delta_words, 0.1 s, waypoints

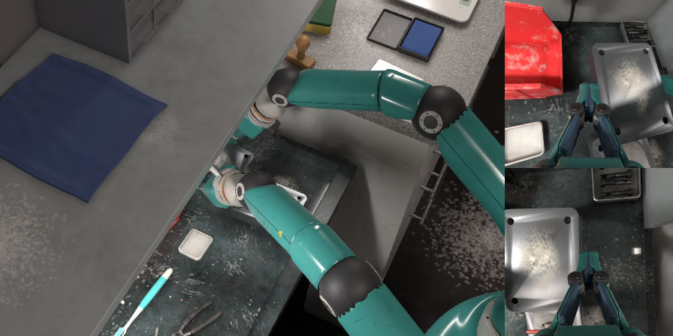R 42 1339 1112, -40 90 20, 47 1 88, 0. L -18 1346 1001, -43 69 58, 63 -23 74, 0. Camera 1418, 5 79 61, 100 -6 0

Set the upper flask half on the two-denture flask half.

R right 30 near 30 tipnear 1 ccw 1 L right 40 up 10 near 10 tipaway 1 cw 2
